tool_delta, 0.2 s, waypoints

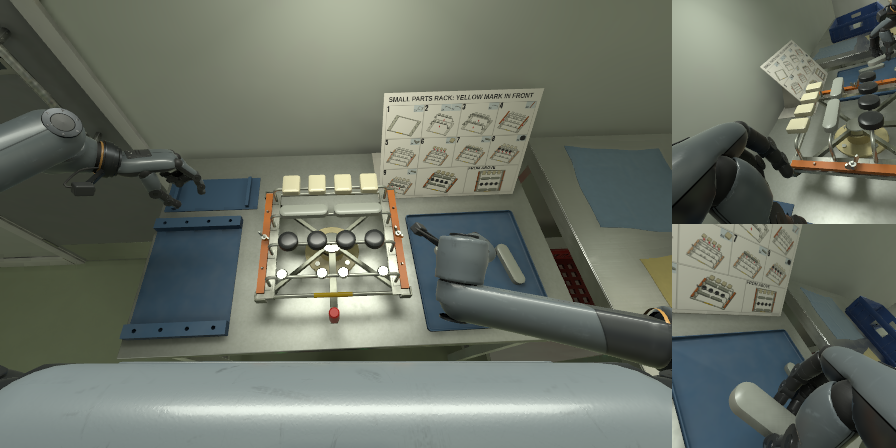R 273 622 260, 0 100 0, 82 0 58, 27, tips 17 24 124, 25 68 125, 6 68 125, -13 41 58. L -323 522 376, 23 97 -12, -76 11 -64, 24, tips 17 -18 124, 26 -74 125, 6 -44 75, -13 -40 66. Base. Head 0 60. Camera 753, 0 87 50, 100 0 0

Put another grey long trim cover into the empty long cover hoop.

R527453470500500482486t501508498i500496499m500496498r500500500 L499501500t500501500i500500500m500500500r500499500 B500500500 E500500
